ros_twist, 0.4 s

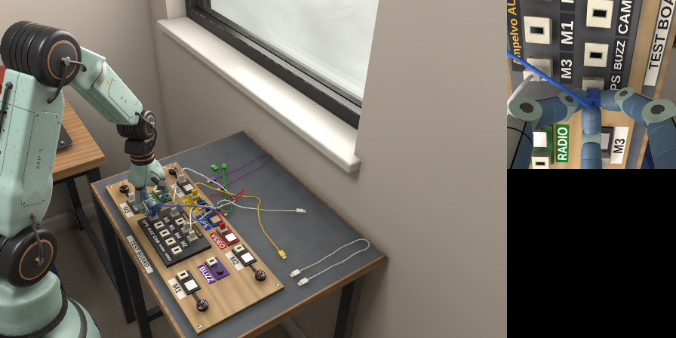R 338 37 61, -8 -12 -99, -69 73 -3, 5, tips 0 -12 146, 11 10 146, -4 2 141. Base. Camera -279 -744 934, 64 46 -61, 58 -81 0

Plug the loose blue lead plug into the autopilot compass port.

twist: {linear: {x: 0.003, y: -0.005, z: -0.014}, angular: {x: 0.12, y: 0.27, z: 0.11}}
gripper: {position: 0.000}
thumb: {thumb_x: 0.000, thumb_y: 0.002, thumb_z: -0.003}
index: {index_x: 0.000, index_y: -0.004, index_z: -0.001}
middle: {middle_x: -0.002, middle_y: 0.001, middle_z: 0.004}
cmd_vel: {linear: {x: 0.000, y: 0.000}, angular: {z: 0.000}}
